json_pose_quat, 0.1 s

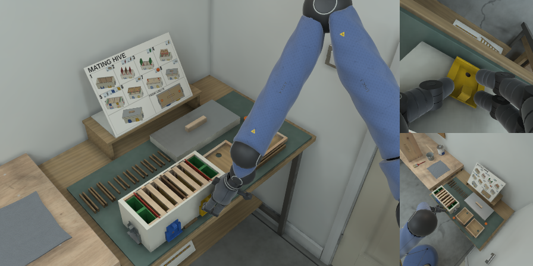R 361 -763 92, 13 -42 -90, 77 62 -18, 25, tips 0 -27 177, 15 21 178, -15 21 178. Base. Camera 818 -18 1189, -36 -65 -66, -87 49 -1
{"arm": {"position": [0.361, -0.763, 0.092], "rotation": [0.150, 0.403, 0.887, -0.170], "gripper": 0.025, "thumb": [0.000, -0.027, 0.177], "index": [0.015, 0.021, 0.178], "middle": [-0.015, 0.021, 0.178]}, "base": [0.000, 0.000, 0.000]}

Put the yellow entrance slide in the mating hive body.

{"arm": {"position": [0.359, -0.754, 0.113], "gripper": 0.024, "thumb": [0.000, -0.024, 0.177]}}
